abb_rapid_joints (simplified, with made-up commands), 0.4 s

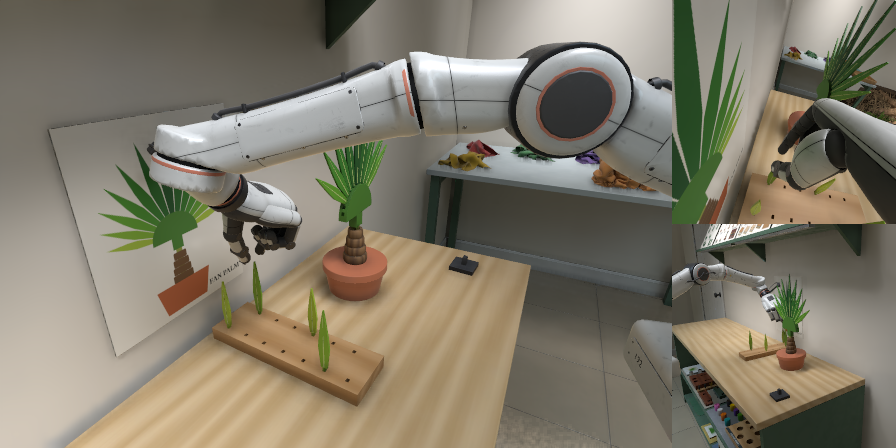R joints -5 59 47 -77 103 104, 817 -114 971, 27 -21 -94, -44 -90 8, 4, tips 22 48 176, 22 85 178, 9 62 105, -14 58 94, -30 56 84. Torso joints 539. Base. Camera 490 480 1315, 24 -88 -40, -96 -26 -1
MoveAbsJ [-5.3,59.4,46.6,-76.6,102.9,103.5], v10, fine, tool0;
g_MoveTo 3.9;
Set_thumb [21.6,48.3,176.2];
Set_index [22.2,84.8,177.7];
Set_middle [8.9,62.3,104.8];
Set_ring [-14.3,57.6,93.8];
Set_little [-30.3,55.6,84.4];
Set_torso [538.7];
Set_base [0.0,0.0,0.0];

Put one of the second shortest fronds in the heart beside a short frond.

MoveAbsJ [-5.4,61.6,48.6,-75.1,98.9,108.4], v150, fine, tool0;
g_MoveTo 3.1;
Set_thumb [21.6,49.3,176.2];
Set_index [22.2,83.8,177.7];
Set_middle [8.8,62.5,104.5];
Set_ring [-14.3,57.6,94.0];
Set_little [-29.9,55.7,84.3];
